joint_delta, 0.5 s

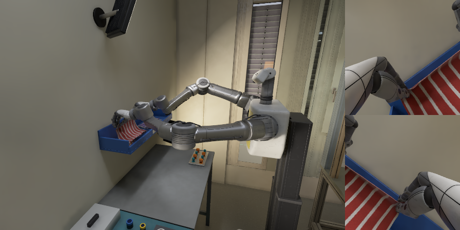R joints 108 30 -116 73 31 -40 111, 895 26 450, 56 7 -83, 82 11 56, 0, tips 17 43 135, 24 55 136, 7 51 135, -11 52 132. L joints 79 56 -74 84 26 -43 75, 894 234 451, 55 -3 -83, -83 5 -56, 0, tips 17 -42 136, 19 -54 135, 7 -52 136, -11 -51 131. Torso joints 851. Base. Camera 216 1178 831, 31 -91 -28, -95 -32 -1

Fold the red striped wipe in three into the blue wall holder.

R492503492527501498509500t503524490i497484493m499493496 L478505499527497481507500t503474490i502516494m499508496r500500500 B500500500
